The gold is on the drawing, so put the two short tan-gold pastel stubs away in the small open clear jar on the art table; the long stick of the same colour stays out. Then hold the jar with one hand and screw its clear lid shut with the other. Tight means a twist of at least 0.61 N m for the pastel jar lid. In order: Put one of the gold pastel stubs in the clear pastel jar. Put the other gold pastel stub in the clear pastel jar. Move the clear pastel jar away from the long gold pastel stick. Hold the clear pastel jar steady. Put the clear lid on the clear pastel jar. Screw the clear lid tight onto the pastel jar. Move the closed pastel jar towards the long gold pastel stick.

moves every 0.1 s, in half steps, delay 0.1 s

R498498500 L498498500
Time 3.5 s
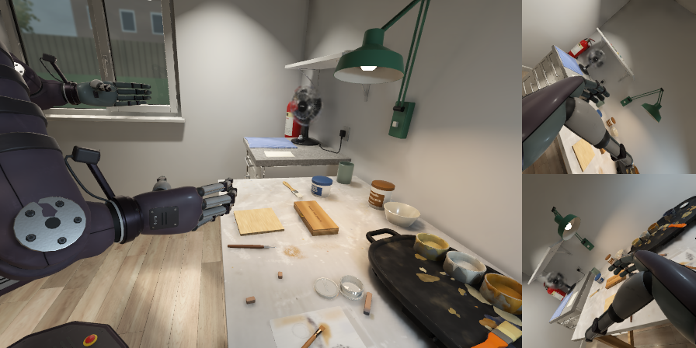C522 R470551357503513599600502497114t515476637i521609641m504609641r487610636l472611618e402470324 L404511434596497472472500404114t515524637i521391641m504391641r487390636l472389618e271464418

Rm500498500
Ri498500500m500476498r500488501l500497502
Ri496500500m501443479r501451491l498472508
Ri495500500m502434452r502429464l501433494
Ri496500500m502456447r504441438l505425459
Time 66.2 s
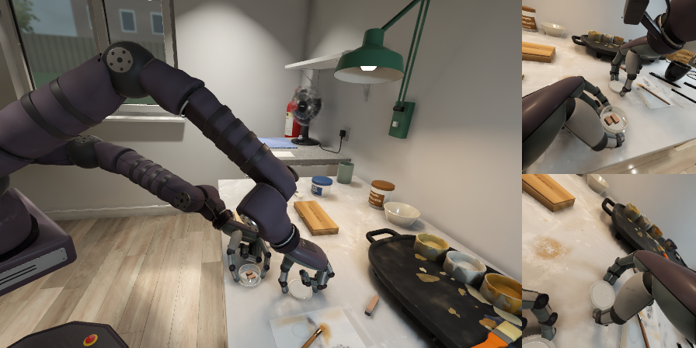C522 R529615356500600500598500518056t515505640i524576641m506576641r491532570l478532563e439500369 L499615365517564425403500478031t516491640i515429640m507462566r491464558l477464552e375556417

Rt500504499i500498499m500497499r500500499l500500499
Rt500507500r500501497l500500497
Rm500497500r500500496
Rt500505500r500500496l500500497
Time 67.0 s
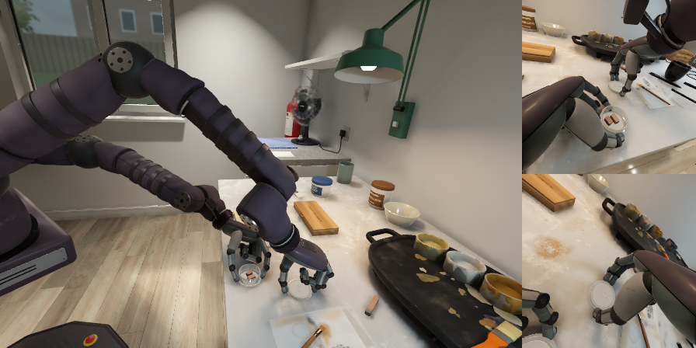C522 R529615357500600500598500518055t515506640i524575640m506575641r491533564l478533557e439500369 L499615365517564425403500478031t516491640i515429640m507462566r491464558l477464552e375556417

R496492501
R494482501
R490468502
R478456504
R467452508500498500500
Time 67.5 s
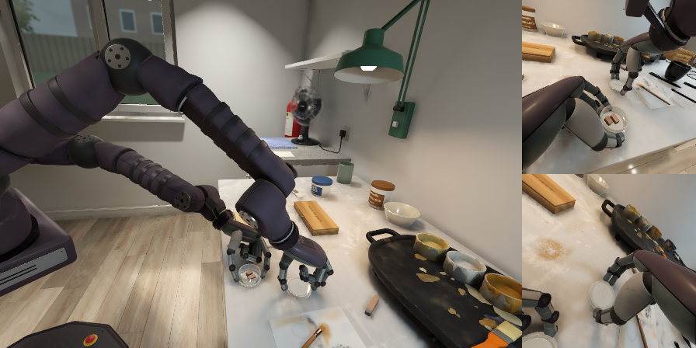C522 R528613357500600500598500518054t515506640i524575640m506575641r491533564l478533557e438499369 L499615365517564425403500478031t515491640i515429640m507462566r491464558l477464552e375556417

R447460512500496500500
R432472519500494500500
R417482521500492500500
R409488523500492500500
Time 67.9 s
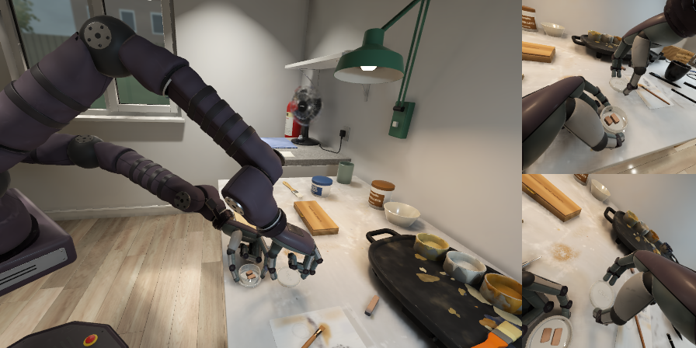C522 R520607359500600500598500520054t515506640i524575640m506575641r491533564l478533557e432491368 L499615365517564425403500478031t515491640i515429640m507462566r491464558l477464552e375556417

R407494523500492500500
R411496523500492500500
R422500520
R436504516
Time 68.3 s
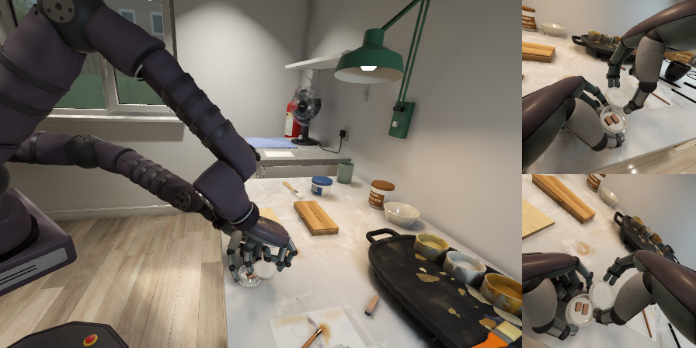C522 R506606363501600500597499525054t515506640i524575640m506575641r491533564l478533557e425482360 L499615365517564425403500478031t515491640i515429640m507462566r491464558l477464552e375556417

R455506510
R471506507500498500500
Re501500494
hold
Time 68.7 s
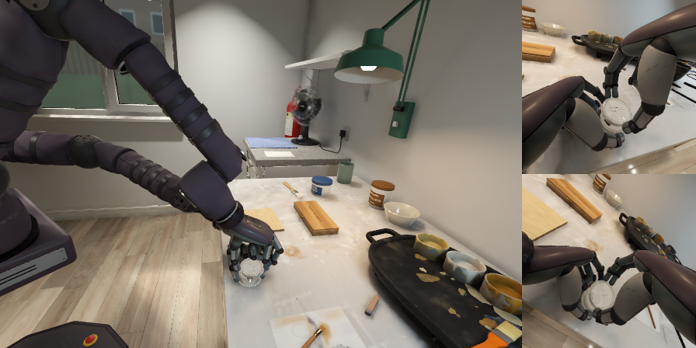C522 R499607364501600500597499526054t515506640i524575640m506575641r491533564l478533557e422479353 L499615365517564425403500478031t515491640i515429640m507462566r491464558l477464552e375556417

hold
hold
R496498499
hold
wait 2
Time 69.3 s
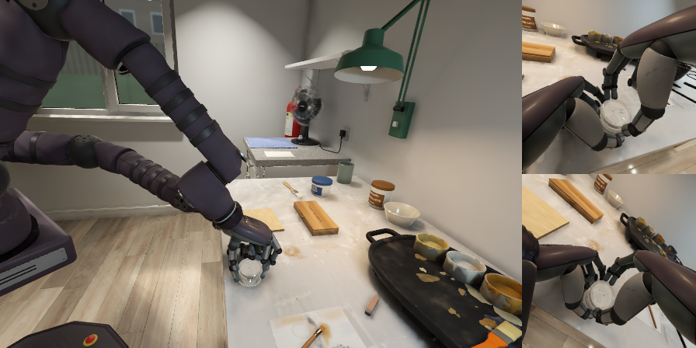C522 R499607364501600500597499526054t515506640i524575640m506575641r491533564l478533557e422478353 L499615365517564425403500478031t515491640i515429640m507462566r491464558l477464552e375556417

R498500498
R498504498500500502500
R498508498
R498510498
R498510498
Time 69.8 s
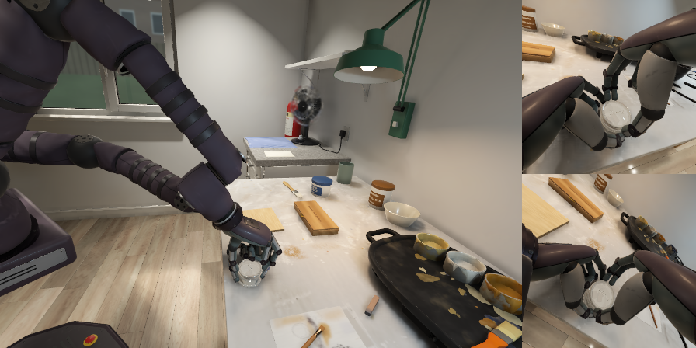C522 R499608364500600500597500526054t515506640i524575640m506575641r491533564l478533557e422479353 L499615365517564425403500478031t515491640i515429640m507462566r491464558l477464552e375556417

R498508498
R498506500
hold
R498504500
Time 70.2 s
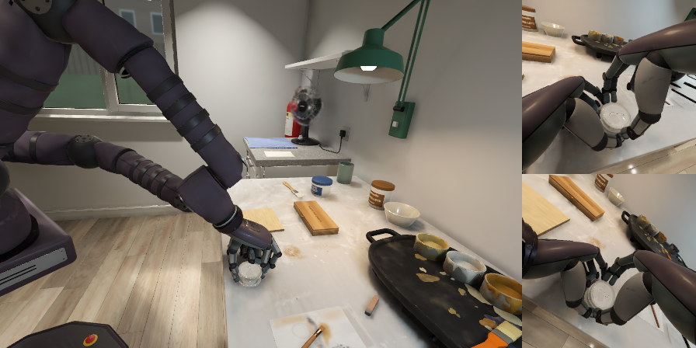C522 R499609364500600500597500526054t515506640i524575640m506575641r491533564l478533557e423480352 L499615365517564425403500478031t515491640i515429640m507462566r491464558l477464552e375556417

R498504502
R496504503
R494504503
R494504501
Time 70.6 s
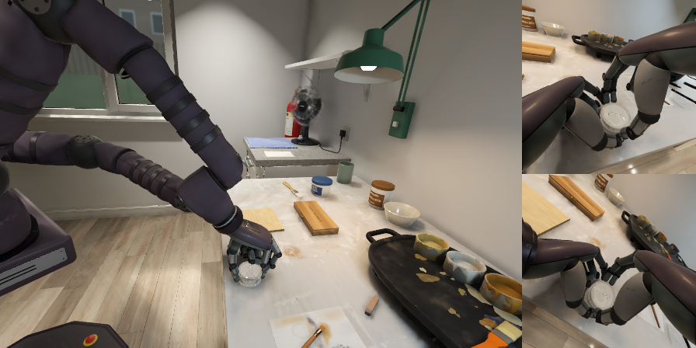C522 R499610364500600500597500526054t515506640i524575640m506575641r491533564l478533557e424480351 L498615365517564425403500478031t515491640i515429640m507462566r491464558l477464552e375556417

R493504497t502504500m500496499r500500499l500500499
R497504494
Rm500497499
R499504496
